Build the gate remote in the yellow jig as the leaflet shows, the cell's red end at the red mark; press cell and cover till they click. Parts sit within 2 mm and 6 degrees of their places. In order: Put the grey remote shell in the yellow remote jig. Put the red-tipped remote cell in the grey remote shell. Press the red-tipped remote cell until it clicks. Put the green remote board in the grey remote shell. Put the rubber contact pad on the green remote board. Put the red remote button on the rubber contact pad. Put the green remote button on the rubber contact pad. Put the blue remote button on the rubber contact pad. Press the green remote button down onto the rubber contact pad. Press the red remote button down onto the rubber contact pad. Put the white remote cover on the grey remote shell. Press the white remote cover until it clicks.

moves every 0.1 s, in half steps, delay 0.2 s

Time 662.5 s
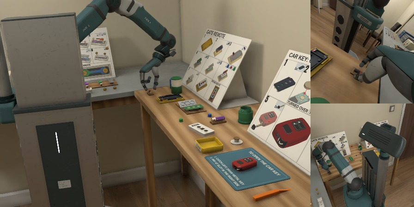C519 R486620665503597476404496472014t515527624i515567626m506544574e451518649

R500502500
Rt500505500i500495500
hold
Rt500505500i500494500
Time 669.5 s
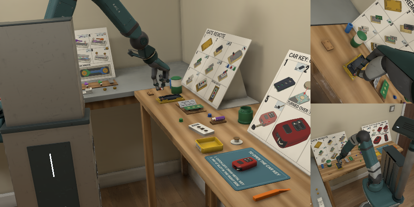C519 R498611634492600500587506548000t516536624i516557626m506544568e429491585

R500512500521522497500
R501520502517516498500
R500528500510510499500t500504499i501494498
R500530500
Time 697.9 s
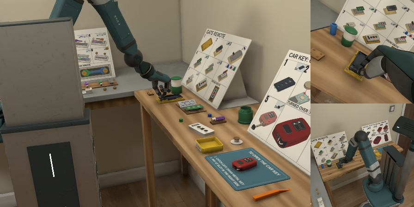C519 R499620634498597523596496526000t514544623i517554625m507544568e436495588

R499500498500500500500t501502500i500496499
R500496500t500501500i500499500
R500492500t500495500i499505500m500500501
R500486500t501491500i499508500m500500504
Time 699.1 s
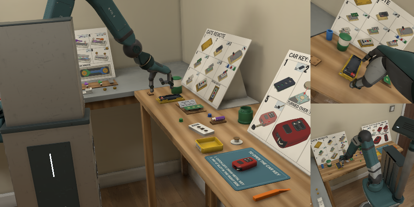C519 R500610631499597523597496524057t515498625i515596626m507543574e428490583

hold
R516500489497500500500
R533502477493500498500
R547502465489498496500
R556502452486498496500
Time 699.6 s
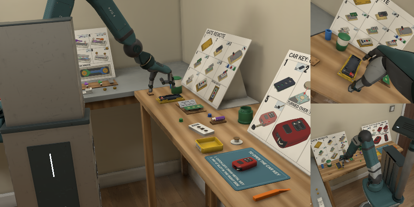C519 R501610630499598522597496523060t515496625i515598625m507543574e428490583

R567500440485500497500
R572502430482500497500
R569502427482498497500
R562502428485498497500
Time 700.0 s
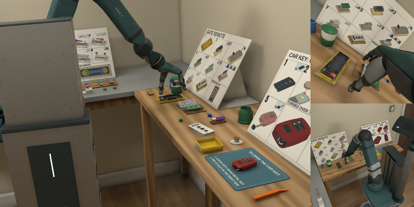C519 R515610618501599510597497525060t515496625i515598625m507543574e436493580

R552502434487500498500
R540504442489498499500
R527512458492498499500
R516518473496500498500
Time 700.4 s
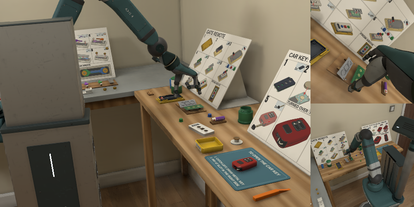C519 R527611605502600501597498526060t515496625i515598625m507543574e440495578

hold
hold
R500500497
hold
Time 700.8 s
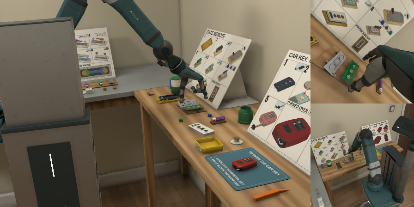C519 R531614599502600496596499526060t515496625i515598625m507543574e444497577

hold
hold
R498514507500498500500
R498528513500496500500
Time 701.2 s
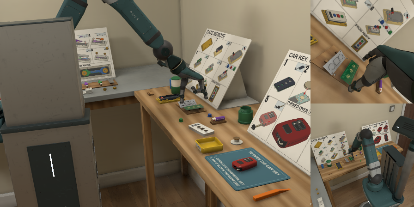C519 R531614598503600496596498526060t515496625i515598625m507543574e444497577

R498532510
R498530504
R498524501
R500518503
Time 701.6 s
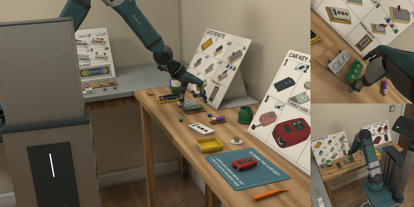C519 R530620600503600496596498528060t515496625i515598625m507543574e448499578

R498510501
hold
R500500500
Rt501505500i500495500
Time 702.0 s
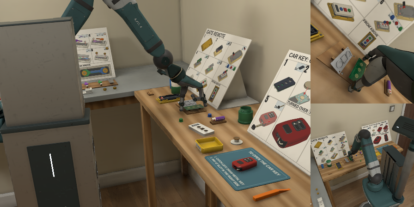C519 R530622601503600496596498528060t515496625i515598625m507543574e450501579

Rt501510500
hold
Rt500503500i500496500
Rt500502500i500495500
Ri500498500
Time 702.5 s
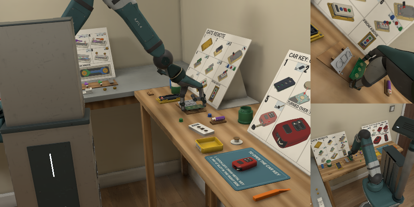C519 R530622601503600496596498528049t516504625i515593625m507543574e450501579

Rt500506500i500497501m500500498
Rm500500497
Rt500506500i500495500
Rm500500497
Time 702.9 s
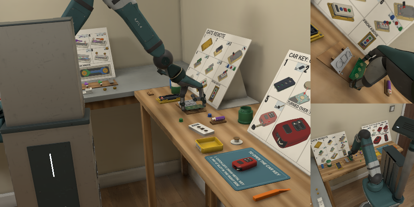C519 R530623601503600496596498528048t516505625i515592626m507543573e450501579

Rt500504500i500495500m500500497
Rm500500497
Rm500500497
R500498500
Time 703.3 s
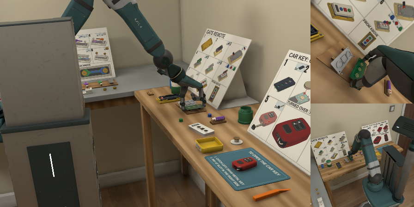C519 R530622601503600496596498528048t515505625i515591625m507544569e450501579

R500486500
R500472500
R499462498
R500458500
R500462500
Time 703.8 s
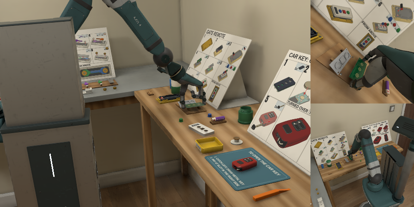C519 R530618601503600496596498528048t515505624i515591625m507544567e446498578

R500470500
R500482500
hold
hold
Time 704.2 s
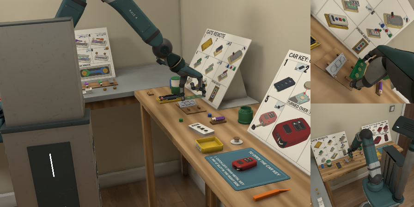C519 R530611601503600496596498528048t515505624i515591625m507544567e442496577

hold
B504500500
B514500500
B529500500
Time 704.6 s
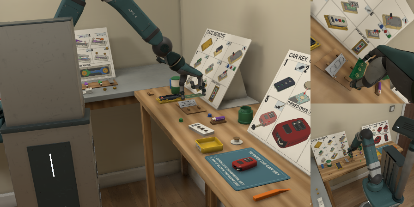C519 R530611601503600496596498528048t515505624i515591625m507544567e442496578

B543500500
B552500500
B556500500
B556500500
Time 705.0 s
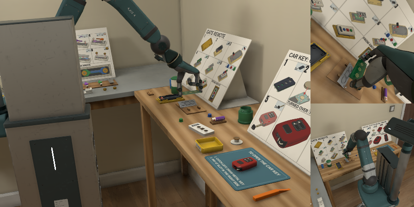C519 R528611618503600496596498528048t515505624i515591625m507544567e439496595

B551500500
B541500500
B528500500
B514500500
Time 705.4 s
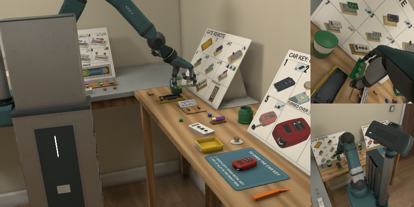C519 R524611640503600496596498528048t515505624i515591625m507544567e436496616

hold
hold
hold
hold
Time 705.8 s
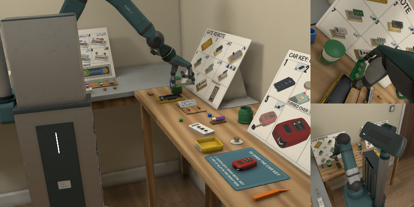C519 R524611643503600496596498528048t515505624i515591625m507544567e435496620

R486500496498500501500
R471500491498500504500
R458500488500500506500
R453502488500500506500
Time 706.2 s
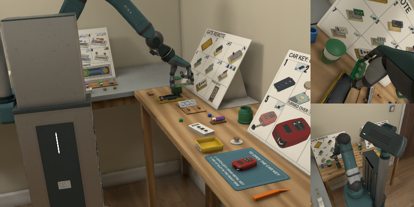C519 R521611642501600496596500528048t515505624i515591625m507544567e434495619

R454506487498500507500
R461512489
R475522492498500504500
R489526496
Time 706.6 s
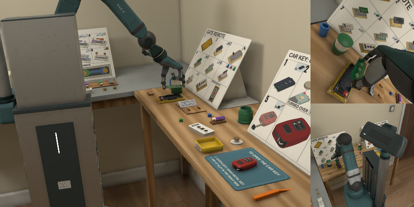C519 R511612640498600495596504528048t515505624i515591625m507544567e429492618

R497524500
R498520501
hold
hold
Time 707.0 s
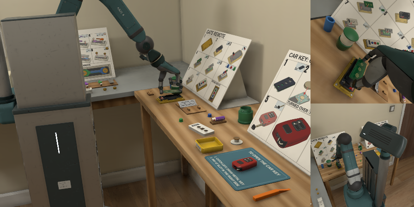C519 R509617639497600494596505528048t515505624i515591625m507544567e432494619

R500500500
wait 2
R502502499
hold
R502504499
R500506500
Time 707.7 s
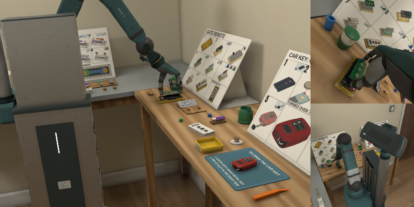C519 R509618639496600494596505528048t515505624i515591625m507544567e432494619

R500506500
R500504500
hold
hold
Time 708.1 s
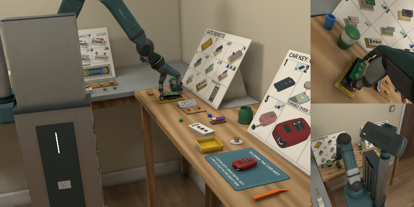C519 R510619639496600494596505528048t515505624i515591625m507544567e433494619

Rt500504500i500497500
Rt500501500i500499500
Rt500499500i500501500
Rt500496500i500503500
Rt500495500i500505500
hold
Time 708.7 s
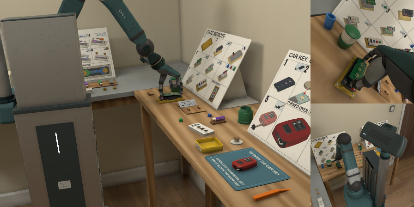C519 R510619639497600494596505528050t515504624i515593625m507544567e433494619

Rt500496500i500501500m500500503
Rm500500505
Rm500500506
R500490500
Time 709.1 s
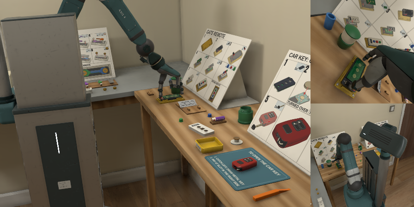C519 R510619639497600494596505528056t515498624i515596625m507543569e433494619

R499478498t500499500i500501500
R500466494m500500501
R502464490500502500500t500499500
R505468488500504500500
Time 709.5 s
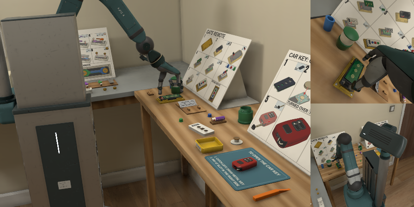C519 R509616639497600494596505528058t515498624i515596625m507543573e432493618

R504474486
hold
R500496497
hold
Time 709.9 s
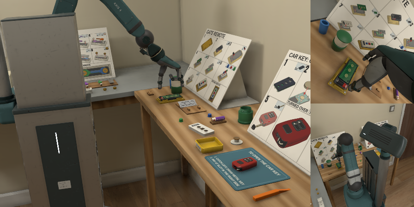C519 R510610636497600494596505526059t515497624i515597625m507543574e427491617

hold
hold
B495500500
B486500500
B476500500
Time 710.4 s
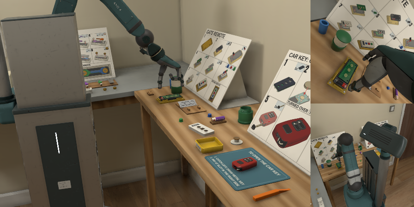C519 R510609636496600494596505526059t515497624i515597625m507543574e426491617

B466500500
B457500500
B450500500
B444500500
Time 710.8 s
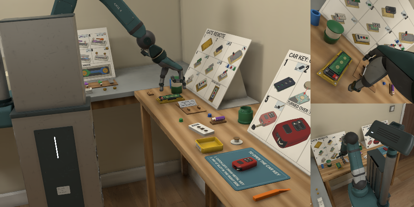C519 R512610624497600494596505526059t515497624i515597625m507543574e428491607

B439500501
B435500501
B433500500
B433500500
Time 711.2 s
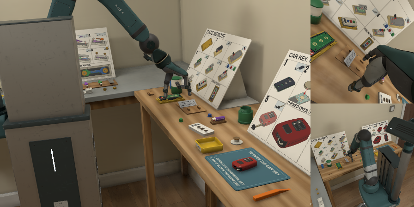C519 R516609599497600494596505526059t515497624i515597625m507543574e431491583

B435500500
B437500500
B441500500
B447500500
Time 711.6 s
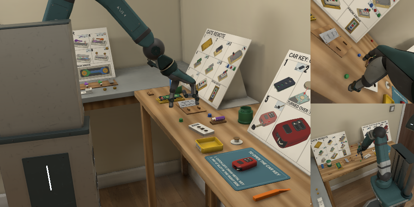C519 R521609567497600494596505526059t515497624i515597625m507543574e437491547

B455500500
B463500500
B472500501
B482500501
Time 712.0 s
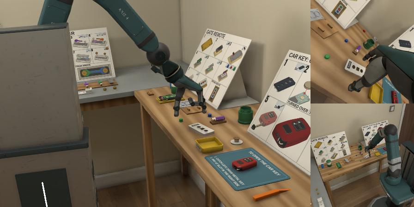C519 R524609546496600494596505526059t515497624i515597625m507543574e440491527

B492500500
hold
hold
hold
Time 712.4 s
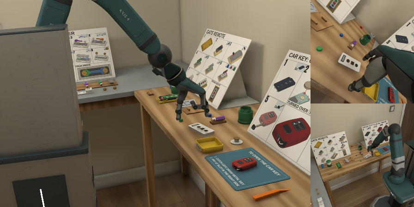C519 R525609542497600494596505526059t515497624i515597625m507543574e441491522

hold
hold
R504500517503500500500
R510500533504500499500
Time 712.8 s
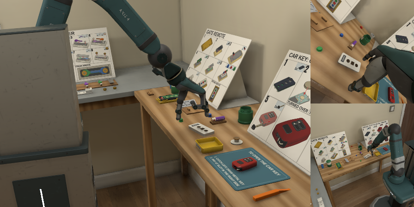C519 R525609542497600494596505526059t515497624i515597625m507543574e441491522

R515502551507500499500
R515502566510500499500
R515502579513502500500
R513502589514502498500
